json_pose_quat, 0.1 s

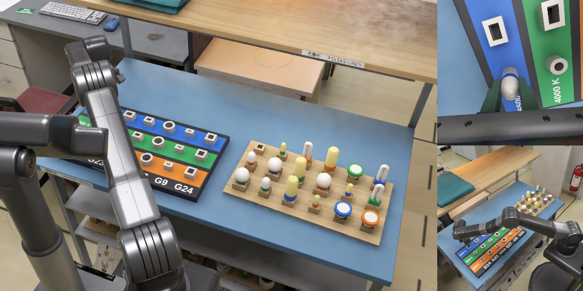R 634 475 930, 0 0 -100, -98 19 0, 25. Base. Camera -411 -335 1997, 66 25 -71, 36 -93 1
{"arm": {"position": [0.634, 0.475, 0.930], "rotation": [0.001, 0.638, -0.770, -0.001], "gripper": 0.025}, "base": [0.000, 0.000, 0.000]}

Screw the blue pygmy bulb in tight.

{"arm": {"position": [0.634, 0.473, 0.930], "rotation": [0.001, 0.516, -0.857, -0.001], "gripper": 0.017}}
